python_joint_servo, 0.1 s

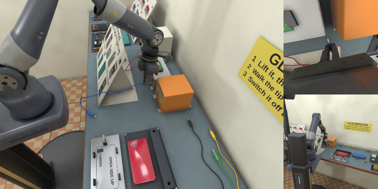R joints 5 52 76 -6 61 5, 542 -62 67, -15 -8 -99, -11 -99 10, 10. Torso joints 513. Base. Camera 266 -560 602, 30 60 -74, 89 -45 0
arm.servo_j([0.085, 0.900, 1.321, -0.108, 1.066, 0.091])
arm.gripper.move(0.010)
torso.move(0.513)
base.move(0.000, 0.000, 0.000)

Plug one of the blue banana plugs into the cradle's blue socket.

arm.servo_j([0.015, 0.897, 1.371, -0.169, 0.952, 0.279])
arm.gripper.move(0.000)
